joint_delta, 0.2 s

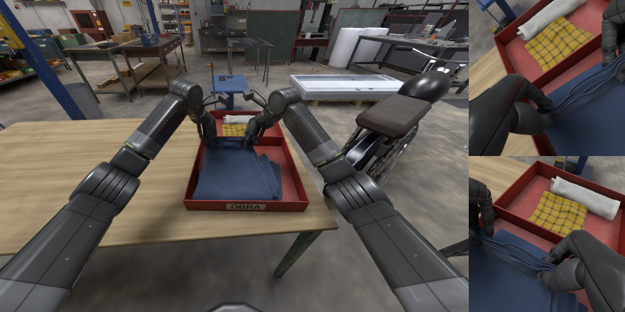R joints 80 13 -41 65 54 -86 40, 664 -52 899, -23 39 -89, 97 6 -22, 0, tips 15 38 125, 22 53 126, 4 53 125, -11 44 120, -27 49 110. L joints 85 12 -46 61 49 -91 31, 668 79 900, -24 -13 -96, -97 11 22, 0, tips 15 -40 125, 22 -55 127, 9 -56 127, -13 -47 121, -28 -49 109. Torso joints 183. Base. Camera 167 -1 1272, 74 -1 -67, -1 -100 0

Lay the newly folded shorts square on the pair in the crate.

R493491502461498529479500t506544474i495471485m501488494r500500499l500500500 L500484492452491528474499t506458475i496528486m496516491r500499500l500500500 B500500500
